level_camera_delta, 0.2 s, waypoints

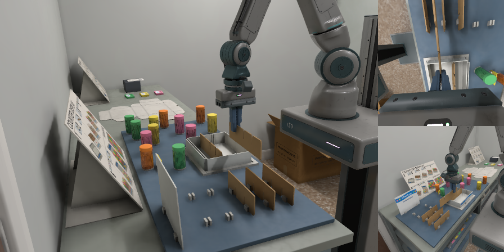R 129 319 903, 0 100 0, -95 0 -31, 2. Camera 467, -2 32 95, 100 5 0

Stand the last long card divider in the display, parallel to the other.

R479500570500501501498
